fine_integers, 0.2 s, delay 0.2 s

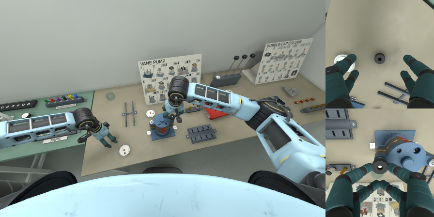R 416 -48 949, 14 3 -99, -21 98 0, 24, tips 18 -19 131, 19 21 131, -19 6 127, -19 -6 127. L 322 308 849, 0 0 -100, 75 66 0, 89, tips 18 53 131, 19 -52 131, -19 -52 131, -19 52 132. Base. Head 0 57. Camera 124 2 1449, 54 0 -84, 0 -100 0
41638,-4755,94950,-3172,29836,224,2353,1839,-1914,13059,1857,2059,13091,-1857,591,12680,-1857,-613,12688,32156,30775,84880,12910,28594,-37,8885,1836,5259,13083,1857,-5246,13142,-1857,-5208,13149,-1857,5210,13152,0,0,0,-14,9953

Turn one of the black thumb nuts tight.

41563,-4909,94997,-1903,29918,110,896,1854,-736,12667,1907,287,12442,-1857,-5,12414,-1857,44,12394,32145,30780,84885,12911,28596,-11,8890,1831,5262,13079,1857,-5253,13135,-1857,-5191,13149,-1857,5246,13146,-10,-15,1,-26,9959
